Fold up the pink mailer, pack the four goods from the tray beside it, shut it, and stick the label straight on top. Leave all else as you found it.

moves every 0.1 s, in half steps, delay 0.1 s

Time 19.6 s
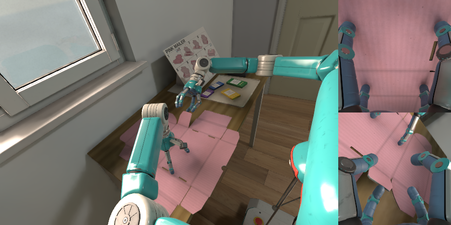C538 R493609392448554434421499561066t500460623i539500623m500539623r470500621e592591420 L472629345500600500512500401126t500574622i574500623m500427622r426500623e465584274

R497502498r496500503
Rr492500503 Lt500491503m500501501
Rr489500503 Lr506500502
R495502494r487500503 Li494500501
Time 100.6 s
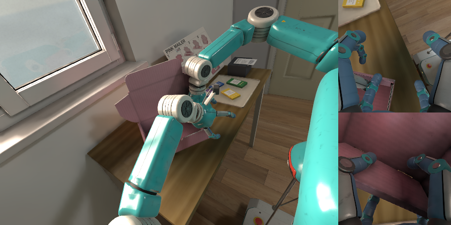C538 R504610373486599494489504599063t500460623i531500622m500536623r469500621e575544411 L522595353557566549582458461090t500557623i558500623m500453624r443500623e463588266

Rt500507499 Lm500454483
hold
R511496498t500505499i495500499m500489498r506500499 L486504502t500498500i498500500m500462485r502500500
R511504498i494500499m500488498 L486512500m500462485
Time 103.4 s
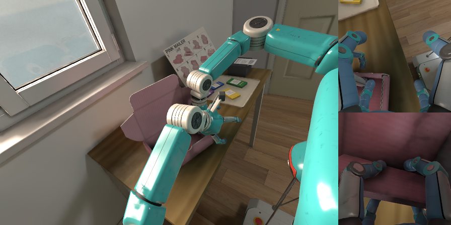C538 R504623372488599496486502599038t500475624i526500623m500526623r475500624e571551410 L522601348553568550584459465104t500559623i558500623m500442623r441500624e463591263

R499496502514496488500t500506500i495500500m500494500r506500500 L461486438498518513500
Rt500507499i495500500m500493499r506500499 L452492451496532527500
R503498500501498498500t500508499i495500500m500492499r506500500 L447500467491544537500
Rt500508499i495500500m500491499r506500500 L450504481490550542500
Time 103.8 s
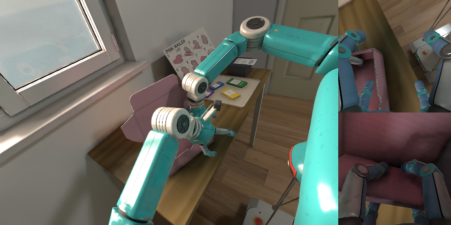C538 R504623372495600503483496598030t500480624i520500623m500524624r482500623e567550406 L511600336549580535581473447105t500560623i559500623m500441623r440500623e459584255

Rt500507499i495500500r505500500 L452508488490552542500
Rt500508499i494500500m500490499r506500500 L453508491491552543500
Rt500509499i494500500m500489498r506500500 L454508492491550543500
Rt500509498i494500499m500488497r506500499 L454508492490550542500
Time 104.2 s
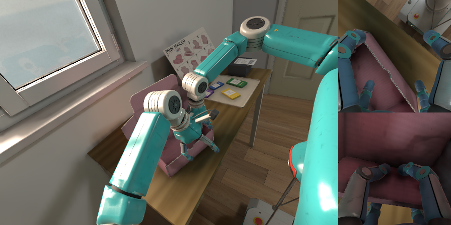C538 R504623372495600503483496598027t500483625i515500624m500523626r487500624e567550406 L501602333534593515563490423105t500560623i559500623m500441623r440500623e459577261

R500500500t500511498i494500500m500487497r501500499 L457508491491548540500e505460523
Rt500512497i494500500m500486497 L463506493493542534500e501452508
Rt500513497i495500500 L469504492495534528500e500460503
Rt500513496i499500499m500484496 L477504494497526522500e500474500
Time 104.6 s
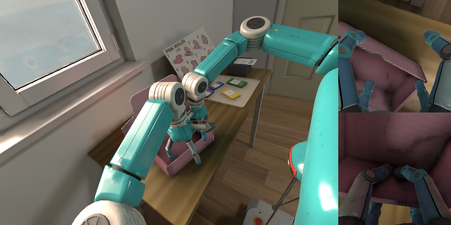C538 R504622372495600503483496599024t500485627i510500624m500522627r486500624e567549406 L491604331509600502535498406105t500560623i559500623m500441623r440500623e460568265

Rm500483496 L485502497497518515500e502480504
L494498498e502486504
Rm500481495 L498498499500502503500
Rt500514494i493500497m500481492r508500497
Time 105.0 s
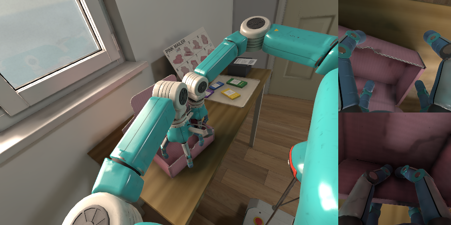C538 R504622372495600503483496599022t500486627i510500624m500521629r486500624e567549406 L488605331500600499525499403105t500560623i559500623m500441623r440500623e460563265

Rt500519490i486500492m500473486r515500492
Rt500524486i480500487m500466480r521500487
R504502498500496500500t500524486r521500487
R505500496500492500500i481500488
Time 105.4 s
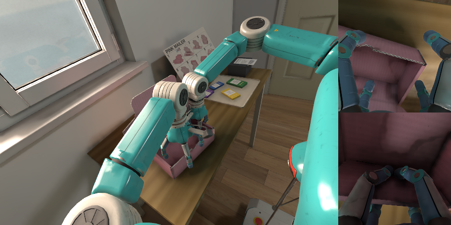C538 R504623372495600503483496598018t500488626i508500622m500519627r488500623e567550406 L488605331500600500525500403105t500560623i559500623m500441623r440500623e460563265

R506498495500488500500
R507498493500484500500
R509498491500482500500
R510498493500482500500
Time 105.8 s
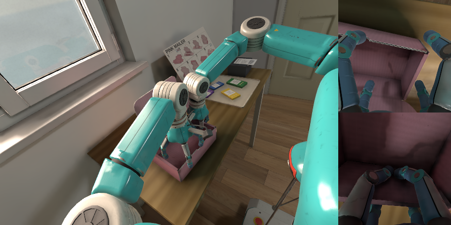C538 R505623371495600503472496596016t500488626i508500623m500518627r488500623e567550407 L488605331500600500525500403105t500560623i559500623m500441623r440500623e460563265

R509496494500484500500m500470483
R506496495500486500500
R505496496500490500500
R505496496500494500500
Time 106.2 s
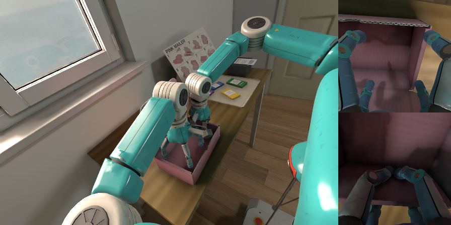C538 R506623370495600502463496593016t500488626i508500623m500518627r488500623e568550407 L488605331500600500525500403105t500560623i559500623m500441623r440500623e460563265

R502496497500496500500
hold
hold
hold
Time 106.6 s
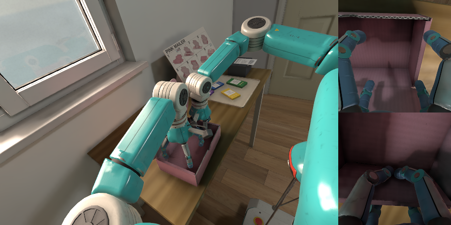C538 R507622370495600502461496592016t500488626i508500623m500518627r488500623e568550407 L488605331500600500525500403105t500560623i559500623m500441623r440500623e460563265

hold
Ri481499489r521499488
Ri481499489r521499488
R501494498i481499488r521499487
Ri481499488r521499487
Ri481498488r521498487
Rt500522488i481498488r521498487
Rt500519490i484499490m500474486r518499489
Rt500508496i493499496m500489495r508499496
Rt500499500i501500500m500501500r499500500
Rt500498500i502500500m500502500r498500500
Rt500498500i503500500m500502500r497500500
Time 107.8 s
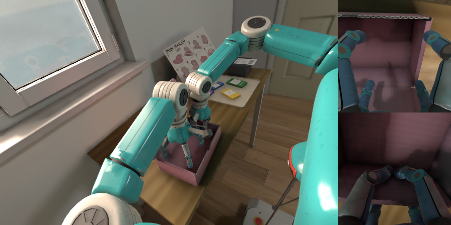C538 R506622370495600502461496592019t500487627i509500623m500519627r487500624e568550407 L488605331500600500525500403105t500560623i559500623m500441623r440500623e460563265

Rt500497499i504500500m500503499r497500500
Rt500490498i510500500m500505497r490500499
Rt500485496i518500500m500512495r483500499
Rt500478496i524500500m500518496r477500500
